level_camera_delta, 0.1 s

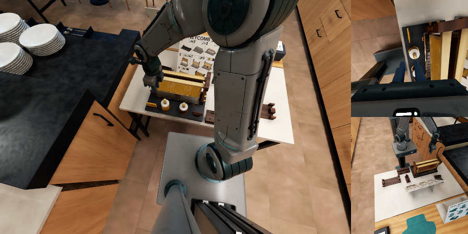R -99 546 405, 0 100 0, 28 0 96, 22. Base. Head 8 66. Camera 1600, 0 91 41, 100 0 0

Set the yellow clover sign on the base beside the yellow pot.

done
